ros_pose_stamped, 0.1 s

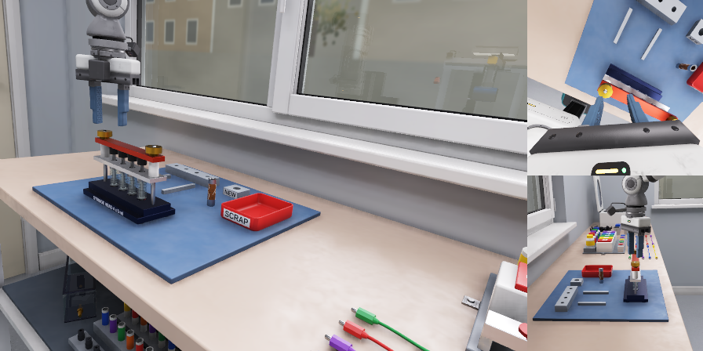R 451 -164 181, 1 0 -100, 53 -85 0, 42. Base. Camera 68 -847 284, 78 57 -26, 61 -79 10
pose: {position: {x: 0.4505, y: -0.1644, z: 0.1805}, orientation: {x: 0.961, y: 0.275, z: 0.004, w: 0.001}}
gripper: {position: 0.0422}
base: {forward: 0.0000, left: 0.0000, turn_left: 0.000}

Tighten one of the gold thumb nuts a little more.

pose: {position: {x: 0.4498, y: -0.1898, z: 0.1804}, orientation: {x: 0.870, y: 0.492, z: 0.002, w: 0.003}}
base: {forward: 0.0001, left: 0.0000, turn_left: 0.000}
